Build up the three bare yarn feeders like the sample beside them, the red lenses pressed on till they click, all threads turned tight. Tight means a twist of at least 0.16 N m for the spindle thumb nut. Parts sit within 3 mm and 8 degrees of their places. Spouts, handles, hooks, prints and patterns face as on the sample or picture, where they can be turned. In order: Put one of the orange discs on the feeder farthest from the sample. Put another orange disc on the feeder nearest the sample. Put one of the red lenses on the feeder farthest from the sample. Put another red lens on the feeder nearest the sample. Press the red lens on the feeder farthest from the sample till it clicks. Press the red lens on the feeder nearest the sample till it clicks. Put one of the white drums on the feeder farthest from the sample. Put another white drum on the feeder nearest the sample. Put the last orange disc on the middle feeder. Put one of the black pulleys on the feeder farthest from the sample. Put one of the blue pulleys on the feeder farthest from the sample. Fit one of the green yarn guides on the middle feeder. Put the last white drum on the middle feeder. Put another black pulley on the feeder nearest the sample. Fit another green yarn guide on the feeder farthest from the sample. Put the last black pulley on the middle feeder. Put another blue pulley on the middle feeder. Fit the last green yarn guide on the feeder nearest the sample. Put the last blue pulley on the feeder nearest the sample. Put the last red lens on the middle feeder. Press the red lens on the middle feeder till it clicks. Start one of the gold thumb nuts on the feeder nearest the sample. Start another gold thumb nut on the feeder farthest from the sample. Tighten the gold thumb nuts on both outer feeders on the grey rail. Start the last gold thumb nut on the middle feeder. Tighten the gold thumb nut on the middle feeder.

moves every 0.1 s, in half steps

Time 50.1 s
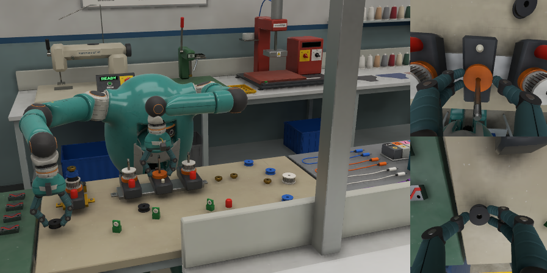C519 R390663538500600499596500529030t500476645i512523647m488523646e358605606 L457657608500600500404500471049t500533645i512468646m488467647e525602640

R576470563e485474508 Lt500504500i500496500m500496500
R576472563t500514495i500489496m500489497e496474509 L500496500t500506500i500494500m500493500
R577474566t500515495i500488496 L499474502m500495500
R577476566t500516495i500487496m500488497 L501450503m500497500
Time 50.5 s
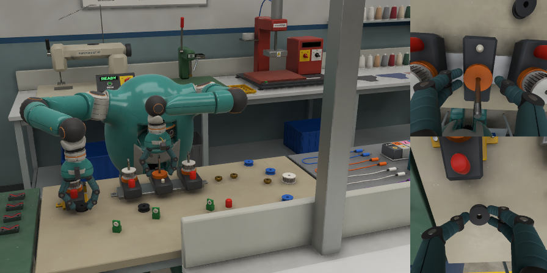C519 R407657552500600499596501529030t500476645i512523646m488523646e356600608 L457655608500600500404500471059t500538645i512463646m488461647e525601640

R578472564 L502420501
R579476567 L509410504t500496500i500504500m500504500e498448513
R577474566 L527420509t500495500i500505500m500505500e517454519
R580474565 L548440516m500505500e537468524
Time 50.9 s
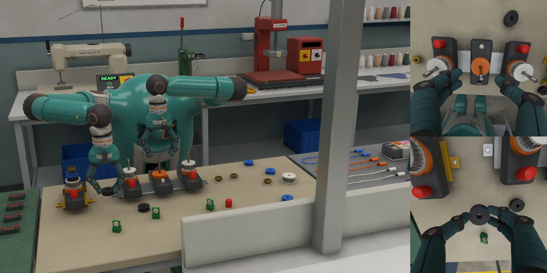C519 R424651566500600499596500528029t500476645i512523646m488523646e360597607 L460637609500600500404500471056t500537645i512464646m488463647e526591643

R580476565502500501500 L573466524t500495500i500505500m500505500
R578474564e546482491 L589484527t500498500i500501500m500502500
R578474564e550478493 L596502531t500493499i500505499m500505499
R578474564e554478495 L598512532t500498500i500502500m500502500
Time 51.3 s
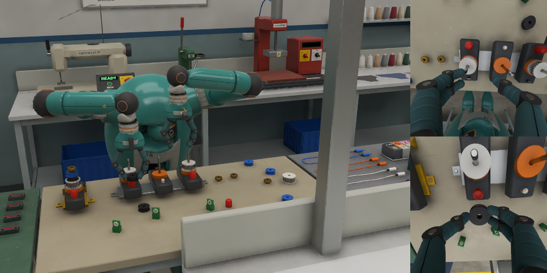C519 R441646581500600499596501528029t500476645i512523646m488523646e371593605 L478633615500600500404500471048t500533645i512468646m488467647e542590651

R578474564 L601516531t500492499i500507499m500507499
R578476564 L601518531t500502501i500500501m500500501
R578474564 L598516532
R577474566 L598516532
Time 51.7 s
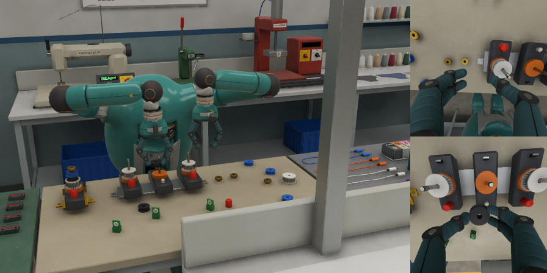C519 R459640595500600499596500528029t500476645i512523646m488523646e385589604 L500637622500600500404500471043t500530645i512471647m488470647e559594665

R577474566e573476509 L598516532t500502500m500499500e558508579
R578474564e575474514 L600518533e552504585
R573476560e574478518 L598518532
R565482554e566484519 L601518531
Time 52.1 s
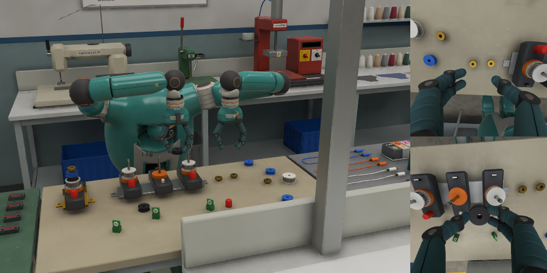C519 R476634609500600499596500528029t500476645i512523646m488523646e401584607 L522641628500600500404500471046t500532645i512470647m488469647e571596683

R545494540 L600516533
R526508524 L600516533
R512508508 L598520532
R504504502 L594528530
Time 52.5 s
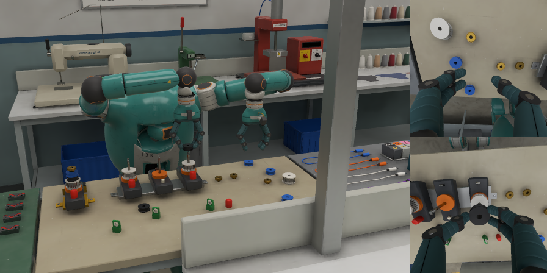C519 R483634615500600499596500528029t500476645i512523646m488523646e408584609 L544645635499600500404499471046t500532645i512470647m488469647e577597701

L581542526
L564552520
L539552512
L518544504
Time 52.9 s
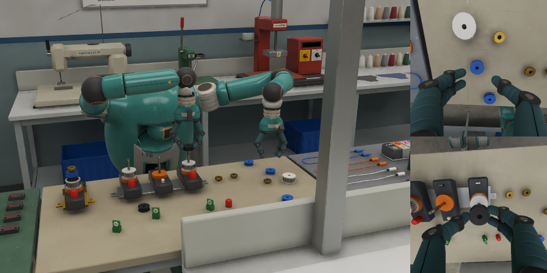C519 R483635615500600499596500528029t500476645i512523646m488523646e408584609 L558655640499600500404499471046t500532645i512470647m488469647e579598711

L504524500
hold
hold
hold
hold
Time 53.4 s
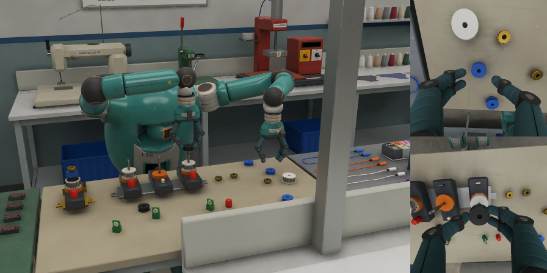C519 R483635615500600499596500528029t500476645i512523646m488523646e408584609 L558658640500600500404500471046t500532645i512470647m488469647e579599712

R500502500 L497520501
R499506502 L496540500
R499508502 L496546500
R500508500 L498540499
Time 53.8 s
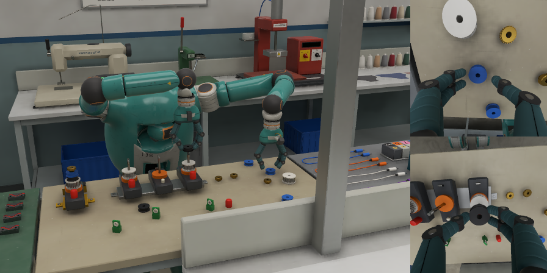C519 R483636615500600499596500528029t500476645i512523646m488523646e408584609 L558666640500600500404500471046t500532645i512470647m488469647e579600711

R500510500 L500528500
R500512500 L500518500t500496500i500505500m500505500
R500514500 L500508500t500488500i500511500m500512500
R500520500 L500504500t500496499i500504499m500504499
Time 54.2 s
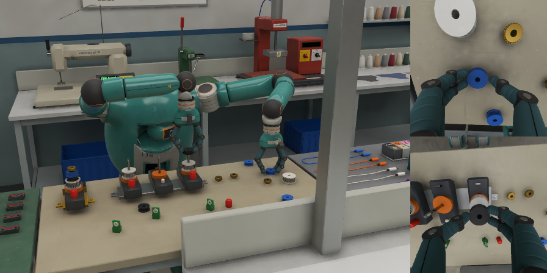C519 R483639615500600499596500528029t500476645i512523646m488523646e408586608 L558669640499600500404499471034t500526646i512475647m488475647e580601711

R500530500 Lt500498500i500503500m500503500
R500538500 Lt500498499i500502499m500502499
R500534500 Lt500491498i500507498m500508498
R500524500t500512496i500491497m500491497 Lt500485496i500512497m500512497
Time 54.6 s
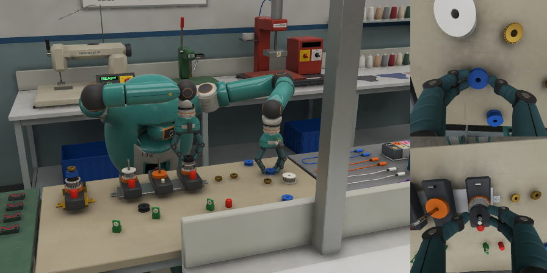C519 R483646615500600499596500528030t500476645i512523646m488523646e408589607 L558669640499600500404499471030t500524645i512477646m488477646e580601711

R500514500t500504499i500497499m500497499 Lt500483494i500513496m500513496
R500506500t500499500i500501500m500501500 L498496499t500484495
Rt500498500i500502500m500502500 L493476497
Rt500497500i500503500m500503500 L481454493e497488492
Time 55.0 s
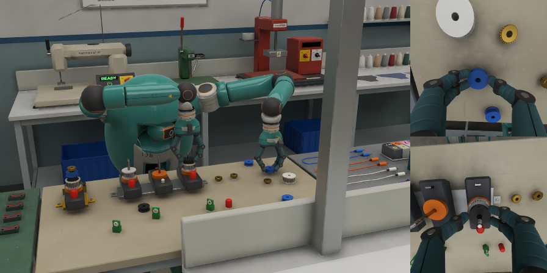C519 R483647615500600499596500529034t500474645i512525646m488525646e408590606 L556666639499600500404499471029t500523645i512478646m488478646e579601710

Rt500496500i500504500m500504500 L454444485e495486473
R500496500t500494500i500506500m500506500 L427446476
R499474497m500504500 L412454471
R498450495t500504500i500496500m500496500e502472510 L406460470
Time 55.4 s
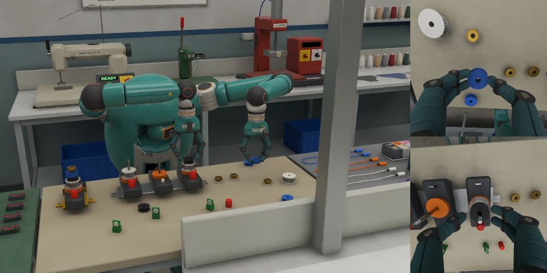C519 R483643615500600499596500528044t500469645i512530647m488530647e408589607 L540655634500600500404500471029t500523645i512478646m488478646e578600701

R493440481500502500500t500505499i500496499m500496499e493468510 L404462469
R484446464500508500500t500503500i500497500m500497500 L402464468
R475474437500512500500t500503500i500498500m500498500 L402464468
R466500415500516500500t500508498i500494499m500494499 L402462468e458486416
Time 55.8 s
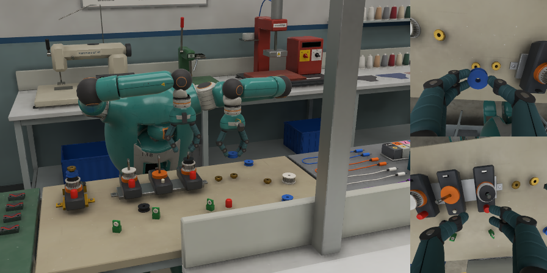C519 R479635604500600499598500522035t500474645i512526646m488526646e405585607 L519646628500600500404500471029t500523645i512478646m488478646e572599682

R463524407500518500500t500502500i500499500m500499500 L405464467e450480418
R462536404500520500500t500507498i500494499m500494499 L404464469e443480419
R463542407500518500500t500497502i500501501m500501501 L406464470e440480427
R464544405500518500500t500497501 L406464470
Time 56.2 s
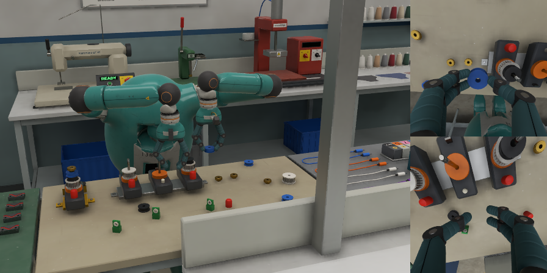C519 R470643583500600500600500508027t500478645i512522646m488522646e399590604 L498638621501600500404501471029t500523645i512478646m488478646e560595665

R465544407498520499500 L411468473
R464540405497520501500e496522494 L419470474
R463542407497518501500e503524495 L442488481
R467540416498516499500e509524495 L468504489
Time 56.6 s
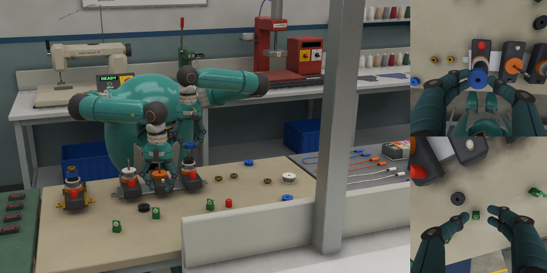C519 R462652563500600500600500493032t500475645i512524647m488524647e398596603 L483634616501600500404501471029t500523645i512478646m488478646e546591654

R479540439500514500500 L487508494
R490528466498510499500 L496500498
R494520486
R498506495
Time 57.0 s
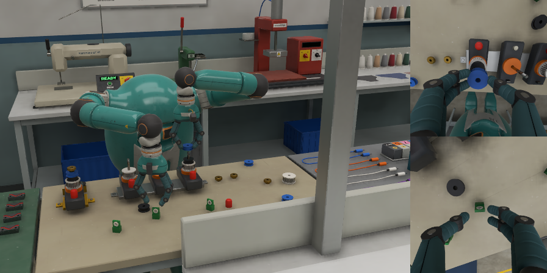C519 R459657556500600499599500487032t500475645i512524647m488524647e400601602 L482635616500600500404500471029t500523645i512478646m488478646e545591653

hold
hold
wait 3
R502498501
hold
